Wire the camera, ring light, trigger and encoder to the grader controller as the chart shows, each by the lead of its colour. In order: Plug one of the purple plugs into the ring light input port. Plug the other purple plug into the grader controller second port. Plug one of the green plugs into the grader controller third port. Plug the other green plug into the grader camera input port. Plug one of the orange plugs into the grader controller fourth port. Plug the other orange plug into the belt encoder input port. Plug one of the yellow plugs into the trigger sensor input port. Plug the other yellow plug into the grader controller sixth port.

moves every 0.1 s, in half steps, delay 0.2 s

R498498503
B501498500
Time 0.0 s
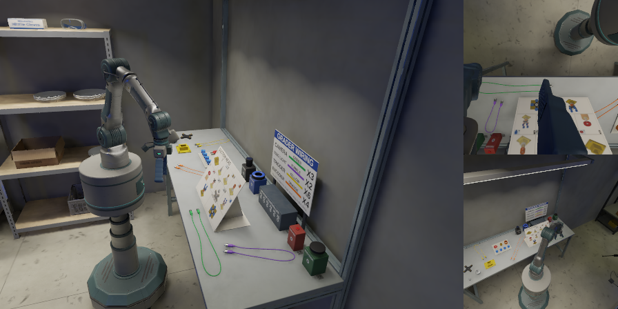C525 R427669545500600500497500600090e366563604

B502494500
B505488500
R498498499 B508481500
B510474500
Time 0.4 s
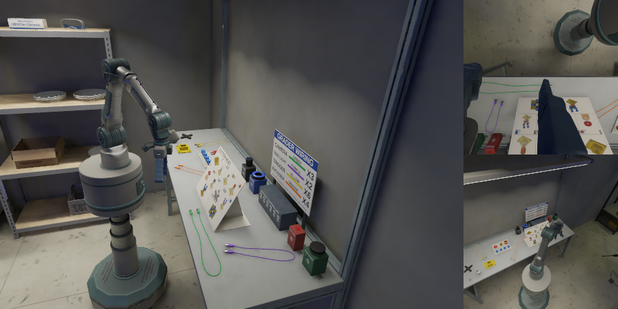C525 R428669544500600500497500600090e366563603

B512468500
B515462500
B517457500
B519452500
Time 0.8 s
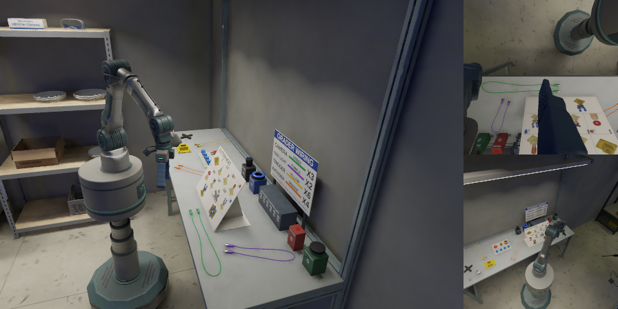C525 R434669531500600500497500600090e372563589

B521447500
B523443500
B524439500
B525436500
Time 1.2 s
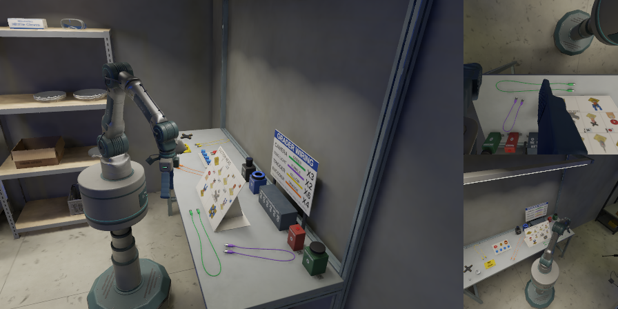C525 R442669513500600500497500600090e379563574

B526433500
B527431500
B528429500
B528429500
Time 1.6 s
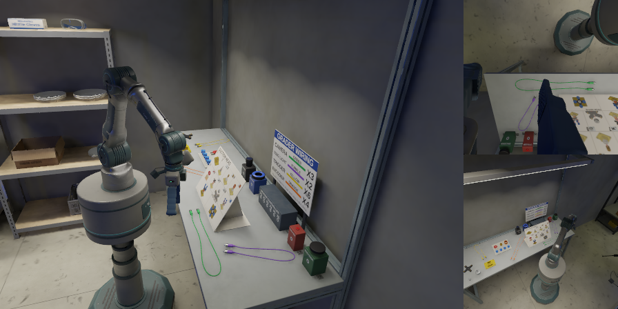C525 R453669486500600500497500600090e390563548

B528429500
B528429500
B528430500
B527432500
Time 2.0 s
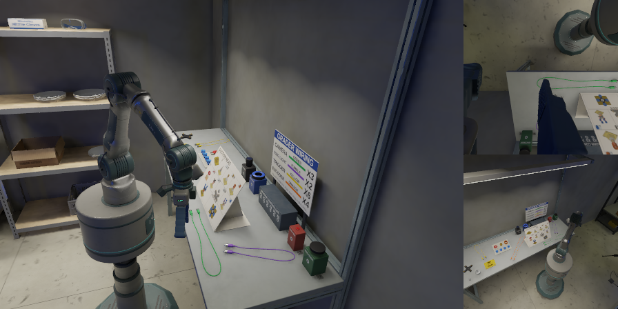C525 R466669457500600500497500600090e402563519

B526434500
B525436500
B524440500
B522444500
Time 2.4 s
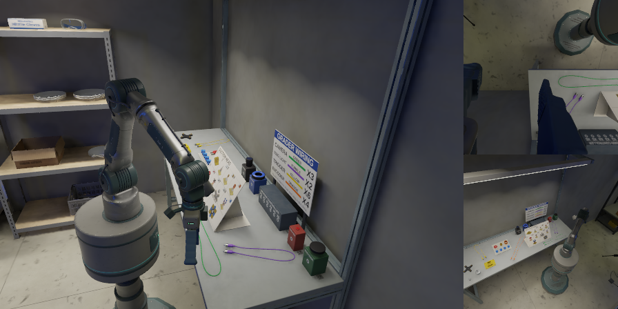C525 R478669430500600500497500600090e414563491

B520448500
B518453500
B516458500
B514464500
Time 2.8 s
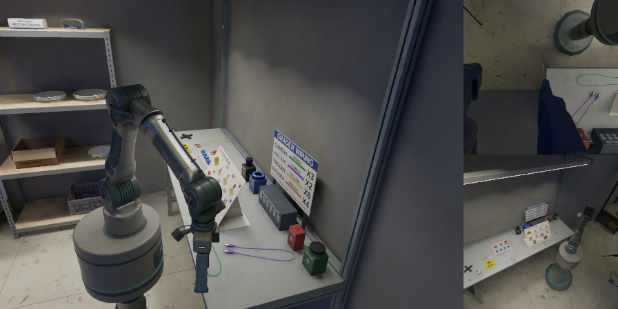C525 R487669407500600500497500600090e424562468

B512470500
B510476500
B507482500
B505489500
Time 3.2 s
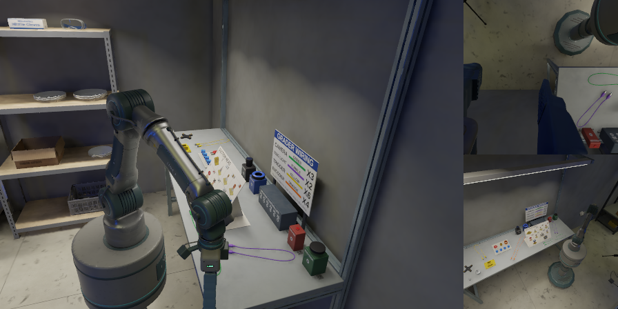C525 R493669393500600500497500600090e431562453

hold
hold
hold
hold
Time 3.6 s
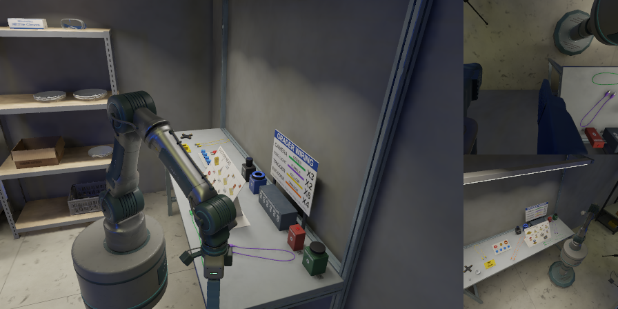C525 R495669389500600500497500600090e433562448

hold
R501506521500488497460
R501514544497476495460
R501520560495468493460
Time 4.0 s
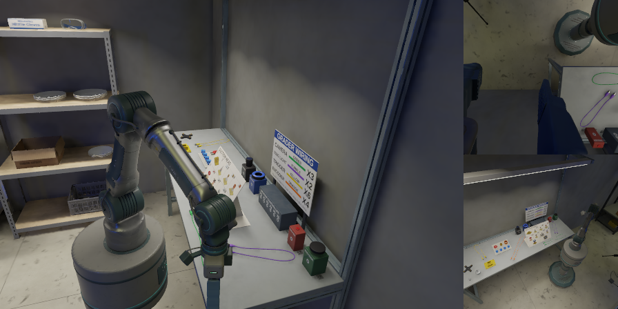C525 R495669389500600500497500600090e434563447

R503522561493464492500
R504522559495462493460
R504522557495462493470
R504520557495462493500
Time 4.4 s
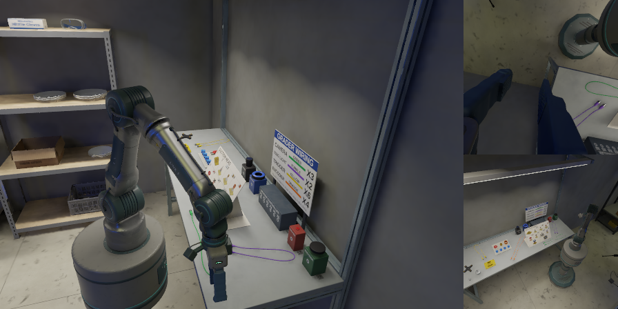C525 R497674401505600497473505596050e431560453

R503520558495462493500
R501520557495462496500
R502520555494462498500
R504520554494462498500
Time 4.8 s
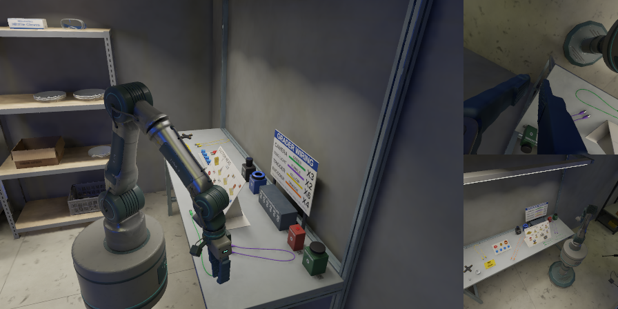C525 R498679412510599495448510585021e428559458

R502520555494462498500
R502520555494462498500
R502520555494462498500
R502520555493462499500
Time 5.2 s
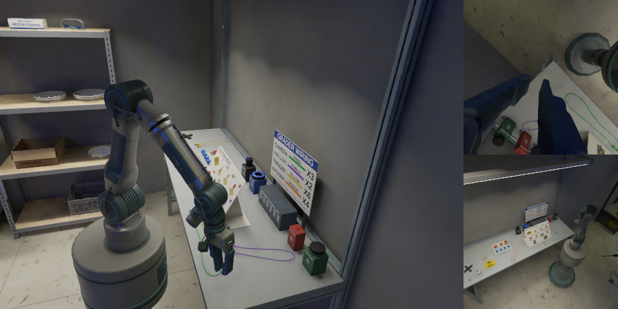C525 R499684423513599493427514567021e427558462

R502520555493462499500
R502520555493462499500
R501520554493462502500
R502520555493462502500
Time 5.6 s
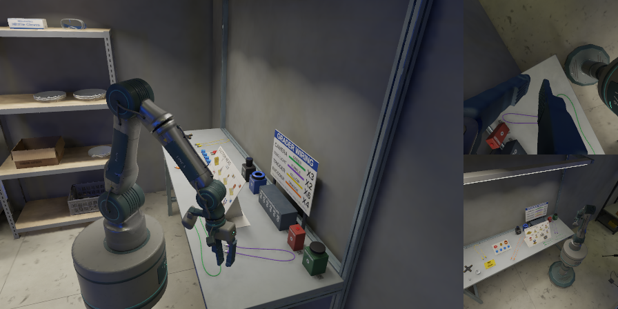C525 R500688434515598491411518543021e428558465

R502520555493462502500
R501520554492462504500
R501520554493464505500
R502520555493464505500
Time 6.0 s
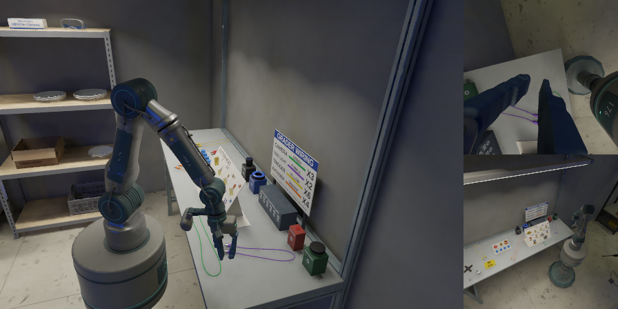C525 R501693445516598490403518516021e430558467

R504520554493462505500
R501520554492462507500
R499520553492462507500
R501522554492464507500
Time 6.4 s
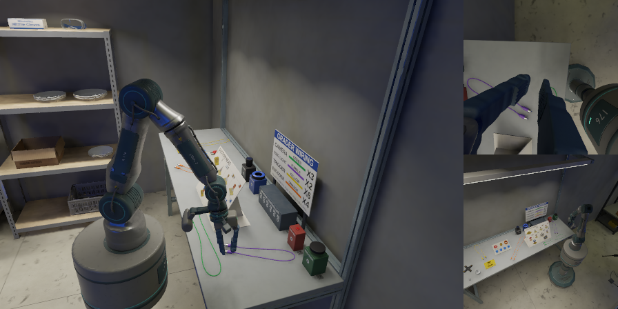C525 R502698456515598488402514488021e434559470

R502522552492464507500
R502520552494462508500
R500520551493462509500
R500520551493464509500
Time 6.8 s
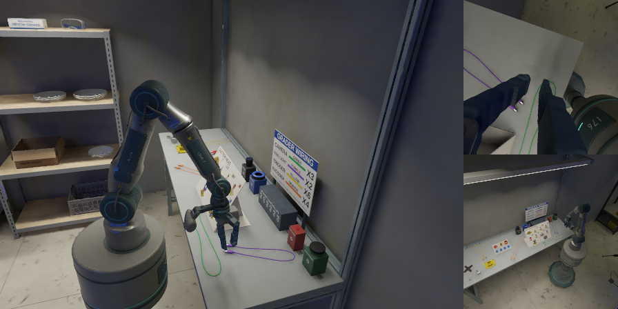C525 R503702467513598485408507462021e440561474

R502520552493464509500
R502520552493464509500
R500520551493464512500
R499520550493464512500
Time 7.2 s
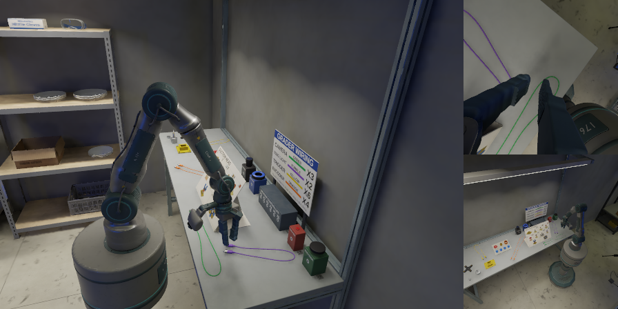C525 R504707478510598483421497439021e446563480

R502520550493464512500
R500520548492466514500
R500520548493466515500
R500520548493466515500
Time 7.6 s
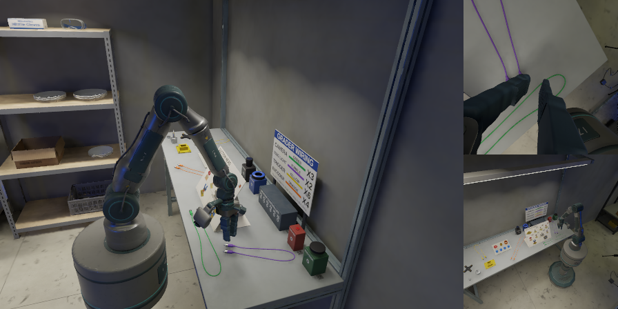C525 R504711488506598479440487421021e452567487

R500520548493466515500
R500520548495466516500
R500520546494466518500
R499522543494468518500
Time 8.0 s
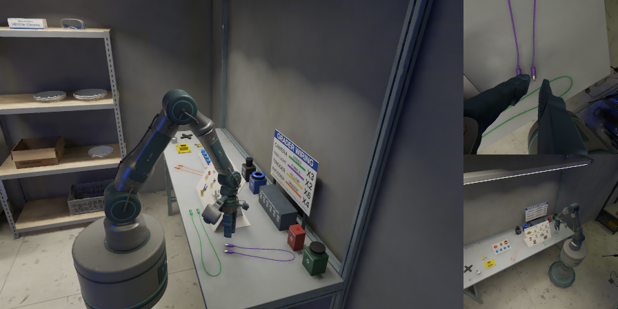C525 R505716499501597474464476410021e458572495

R499524540495470516500
R497530526496476515500
R496534512497482510500
R497526500
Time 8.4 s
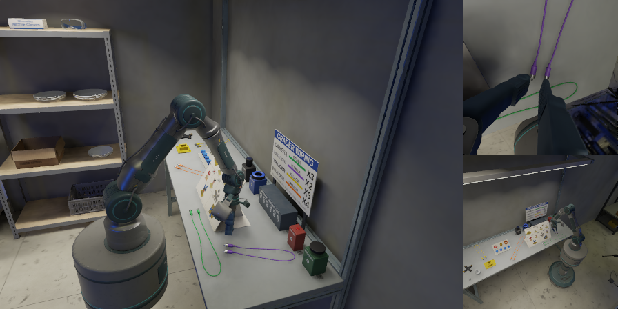C525 R505722508494595468490468406021e465580505

R498510499502496501500
R498500499
hold
hold
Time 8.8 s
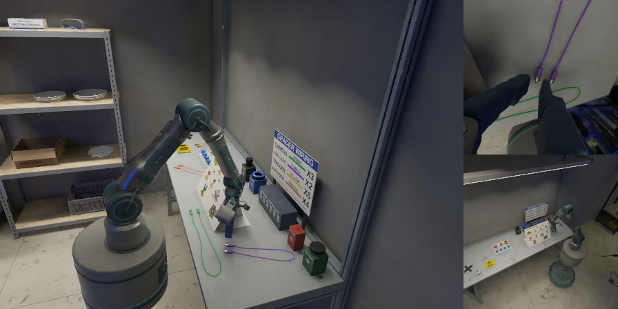C525 R505726509493594468496467406021e467583507

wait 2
R498496496
hold
R497496498
R497496498
hold
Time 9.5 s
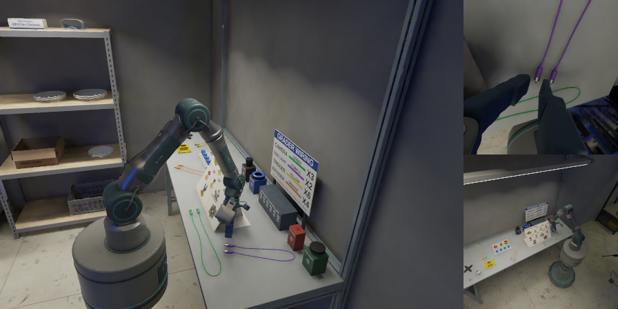C525 R505726508493594468496468406021e467583507

R501502496
R512520491500502500500
R522540484
R516542482500502500500
R504532485
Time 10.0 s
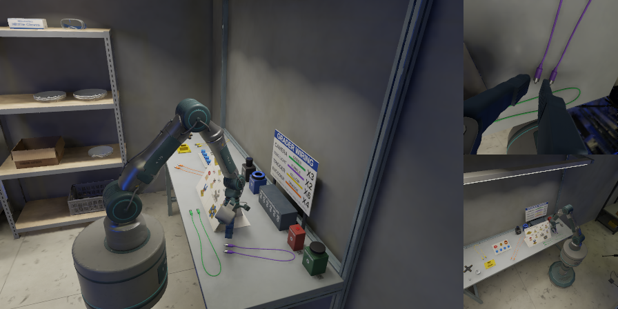C525 R506727508493594468495468406021e468584507

R495520491
R493518492500500500495
R498516493
R499514494
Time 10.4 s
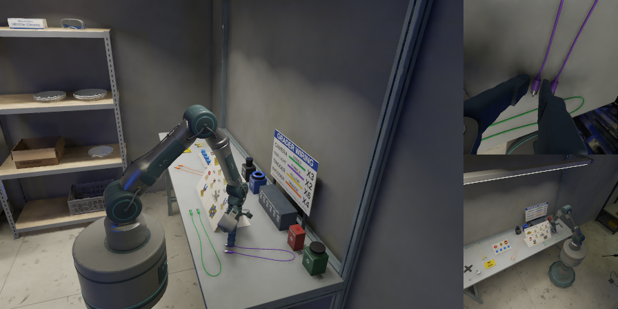C525 R508735505492594468494467406021e474589508

R500510497
R498506499
hold
hold
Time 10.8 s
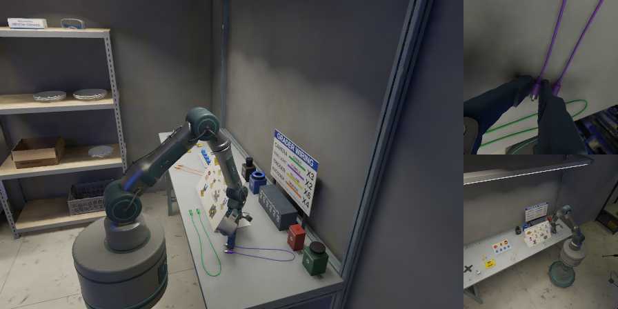C525 R508738505492594468494467406015e476592508

R498502496498500499493
R498502496498500499493
R498502496500500500485
hold
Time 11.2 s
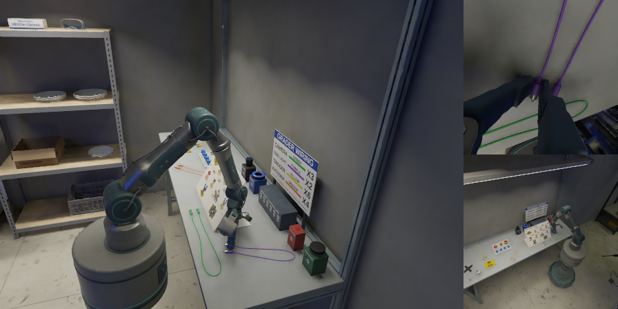C525 R508738505493594468494467406013e476592508

hold
hold
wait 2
R500484497501504498500
R500464497502510497500
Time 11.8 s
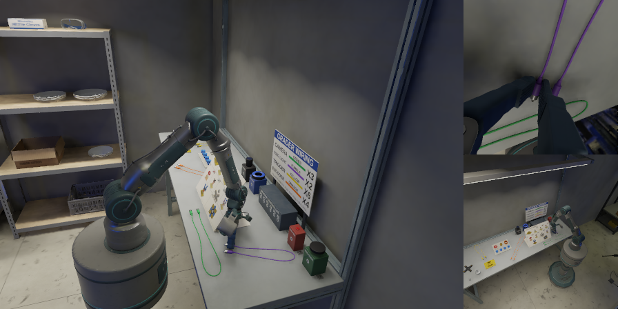C525 R508738505493594468494467406012e476592508

R502454501506520492500
R503458505509528492500
R509464507510532490500
R517466511512534491500
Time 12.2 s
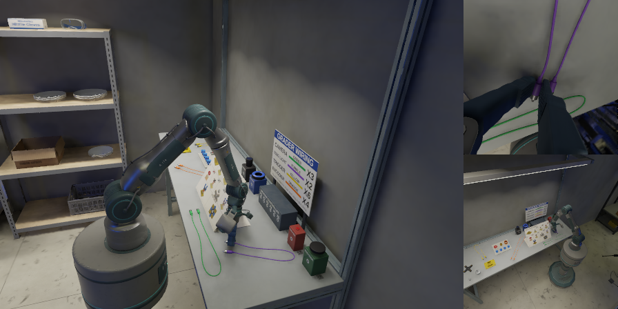C525 R508733505493595470486469406012e473587506

R522466514511536493500
R525468517509538495500
R529468518511538496500
R531466519511536496500
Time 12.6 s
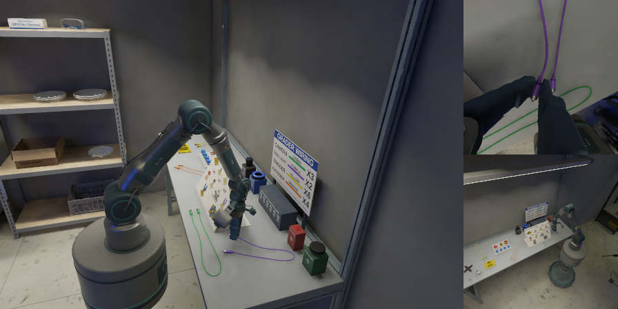C525 R511726507493598479462478410012e470583501

R534464522511536496500
R533462526511536499500
R532460528510538500500
R532458530510538500500
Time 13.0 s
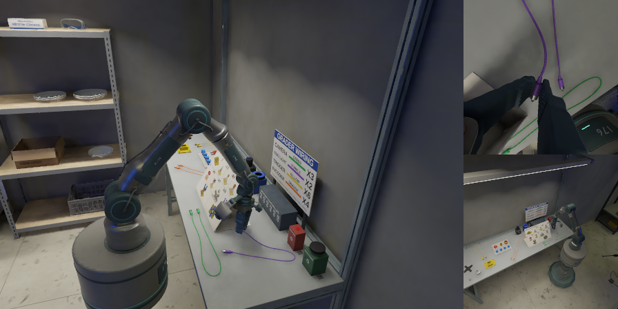C525 R518719512492599488438485423012e469581499

R531458535510538500500
R530456539509536502500
R528452542508536503500
R526450548509538505500
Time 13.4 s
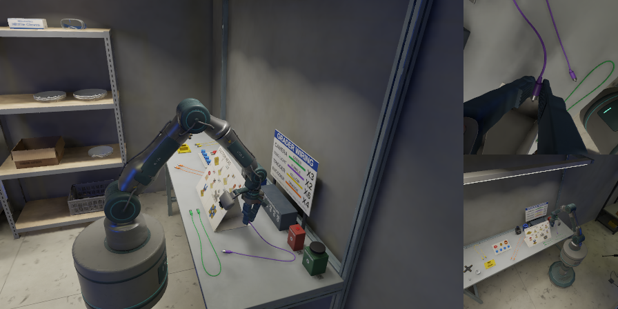C525 R525711518489599497420490441012e469580497

R522452553508538506500
R520452556506538505500
R519456560506538505500
R516458564503538505500
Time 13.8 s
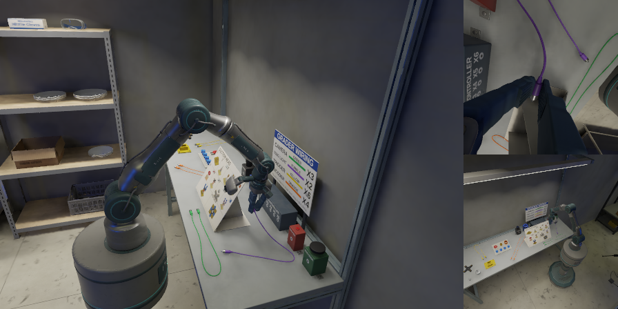C525 R531702528486599505407489465012e469581498

R517464566503538505500
R517470572503538505500
R516480576503538505500
R518490578502538504500
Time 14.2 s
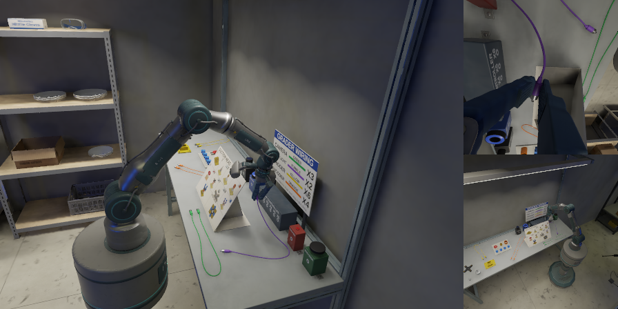C525 R535693542485598511401486491012e470583502

R517500582502538504500
R516508584502538504500
R514516585503538502500
R510524587503538502500
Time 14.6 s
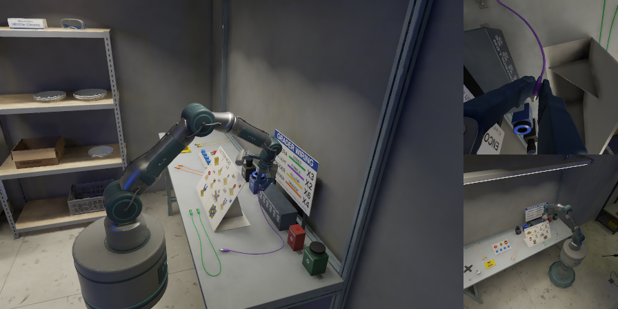C525 R540691559485598516403482519012e473589509

R505530588503538502500
R498538587503538500500
R490544587503538500500
R482550585504538498500
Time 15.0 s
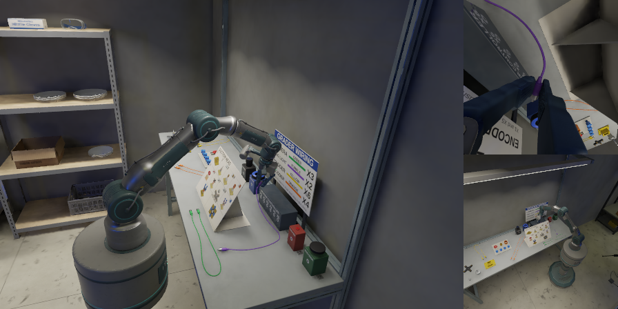C525 R542696577487597520413479544012e476598518

R471554582506538499500
R462556577507536498500
R453558575506536499500
R449558577506538502500
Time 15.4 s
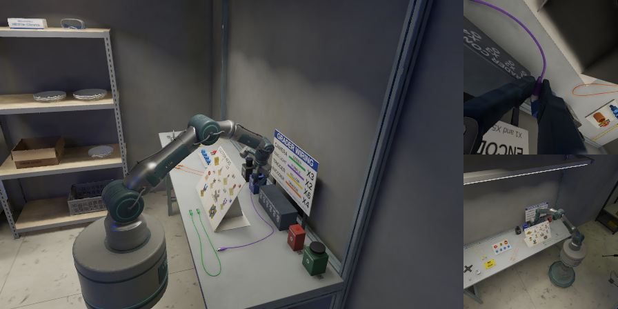C525 R540707595493597525429478566012e475605527

R449554577507536508500
R453546575507532511500
R450532560506528515500
R448520540504524518500
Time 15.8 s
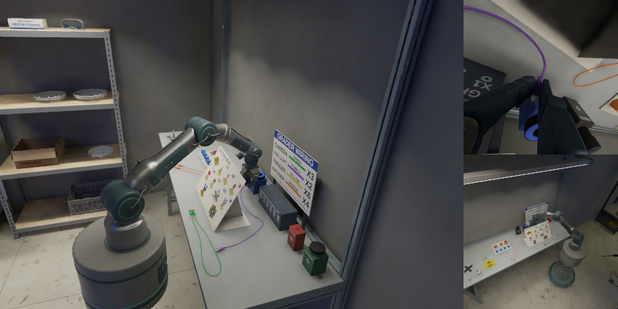C525 R530719612497596529449474582012e471611536

R471514523504516514500
R499514514504508508500
R511512506502502504500
R508504503
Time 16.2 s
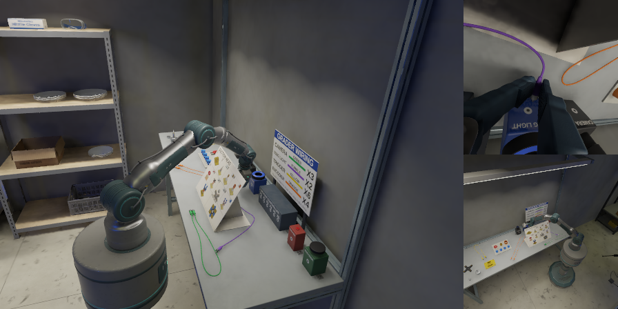C525 R522725622492594532467467589012e470616542

hold
hold
hold
hold
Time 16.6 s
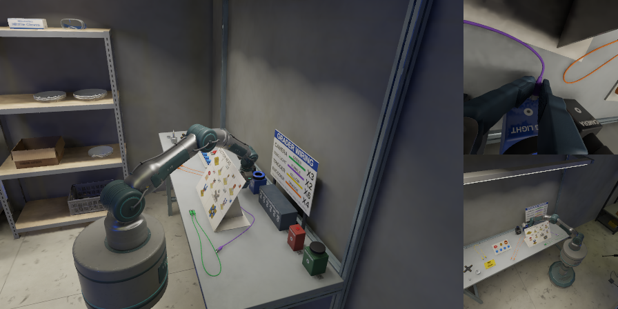C525 R524727623491594533469466589012e471620542

R510496500499502502500
R519496502
R520496503
R513496503502500501500
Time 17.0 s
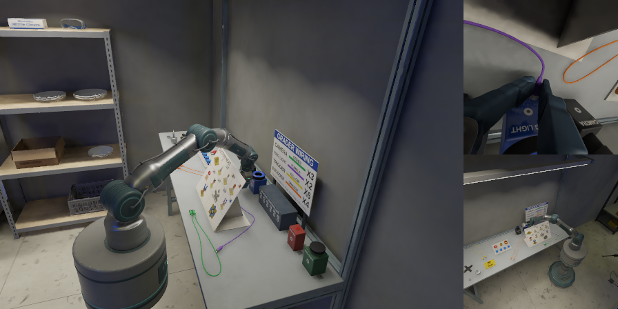C525 R524727624491594533469466589012e472621542

R509494502
R510496500
R512496501
R509498502
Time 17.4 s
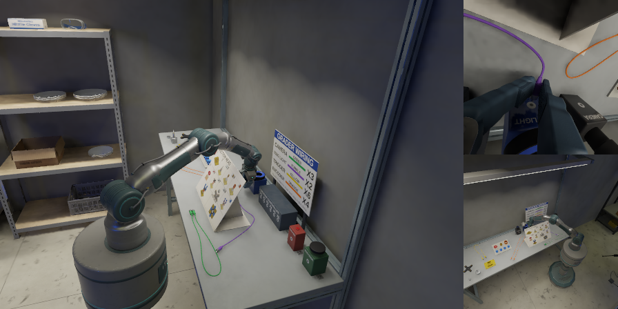C525 R528727625490594533470466589012e474625543

hold
R501496498
hold
hold
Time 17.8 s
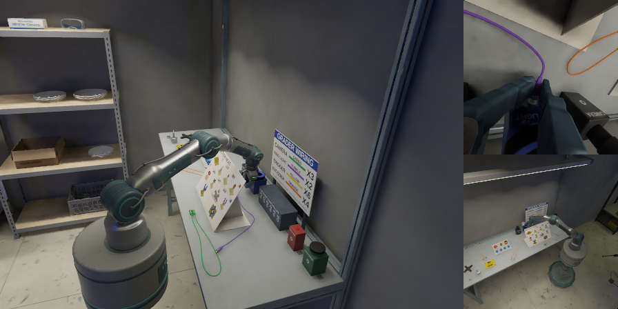C525 R530727625490594533470466589012e475628543

hold
R506496499
R510496500
R512496501
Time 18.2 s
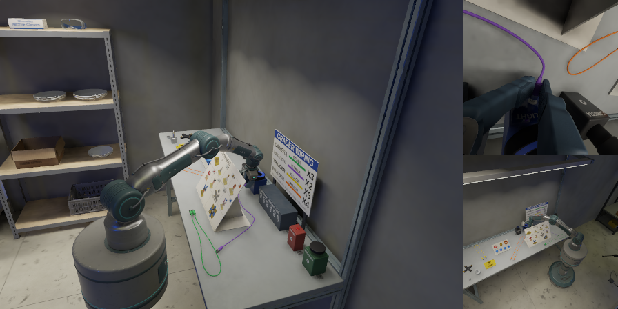C525 R530727625489594533470466589012e475628543

R513496503
R513496503
R513496503
hold
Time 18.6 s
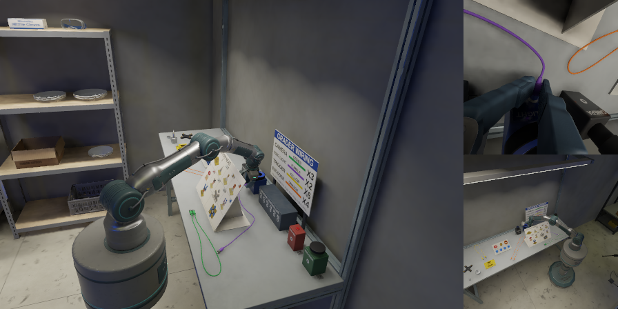C525 R531727626489594532470466589012e476631543

hold
R501496498
R498496496
R495496496
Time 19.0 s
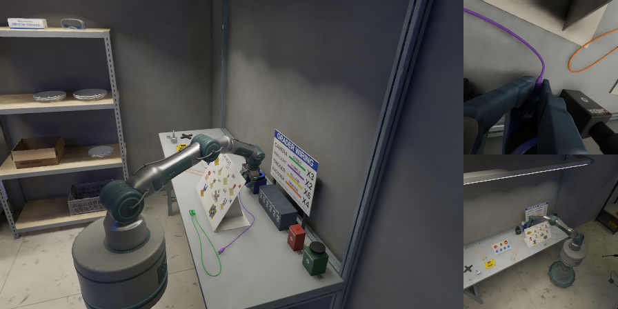C525 R532727626489594532470466589012e476632543

R494496495
hold
hold
hold
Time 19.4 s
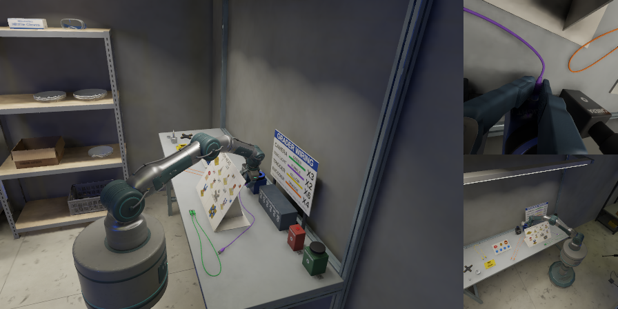C525 R532727626490594533470465589012e476630543

R494496495500500500510
R494496495500500500506
hold
hold
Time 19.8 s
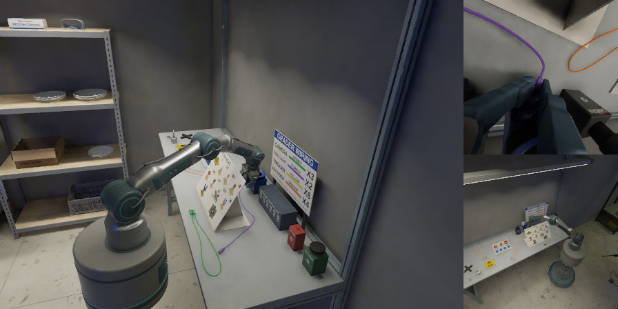C525 R532727626490594533470465589020e475629543

hold
R498496499
R500490497
R501478493
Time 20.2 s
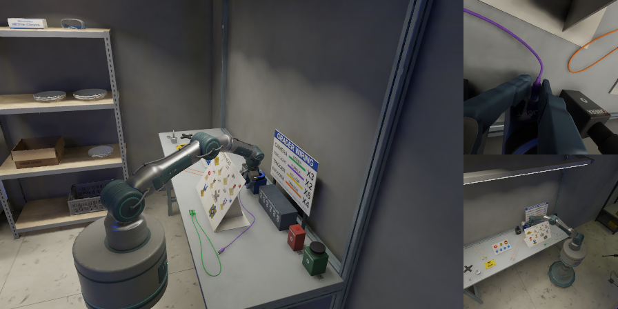C525 R532727626490594533470465589018e475629543

R500466487
R502456484
R502454481500500500503
R499454482
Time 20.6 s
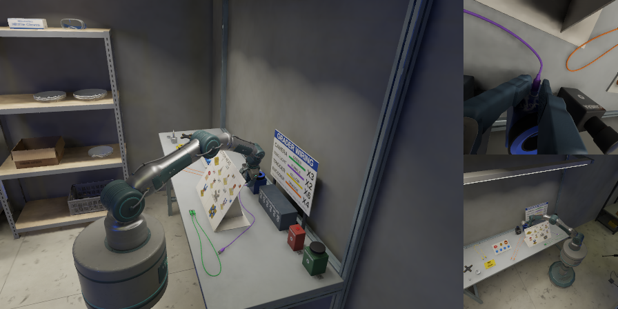C525 R532723625490594533470465589018e475627542

R497466485
R497480490
hold
hold
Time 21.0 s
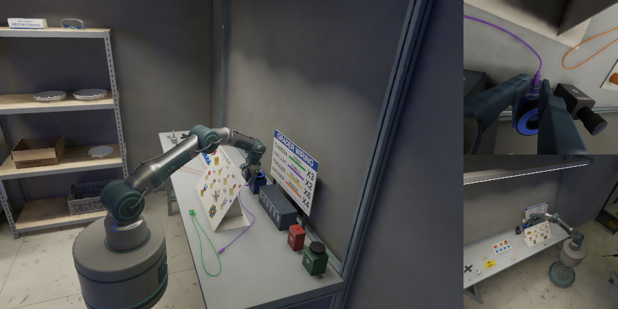C525 R532715622490594533470465589021e474620539

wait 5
R497496498
hold
hold
R498484493501496496500
R500472487499488492500
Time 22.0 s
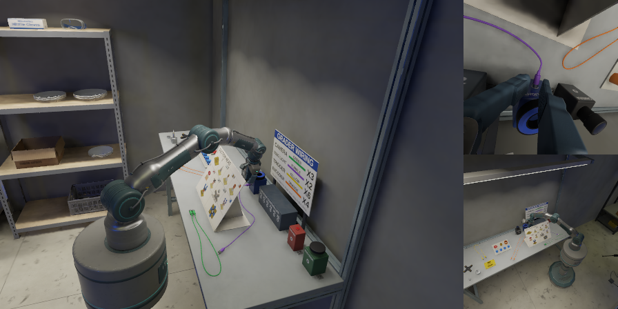C525 R532715622490594533470466589021e474620539

R501466483500482487500
R499468482501480486500
R499462476500478484500
R498456470499474482500
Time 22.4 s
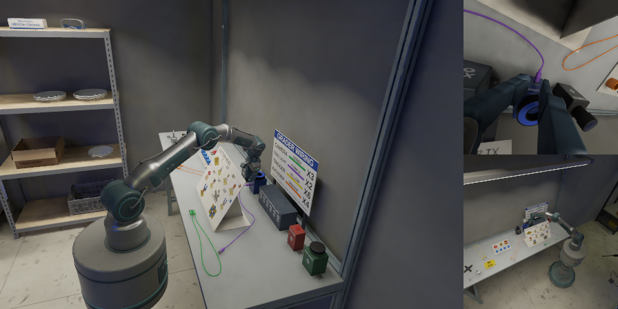C525 R533711619493594532459468586021e473616538

R500448467499470479500
R500444464497468478500
R501444463496468479500
R500446462496466479500
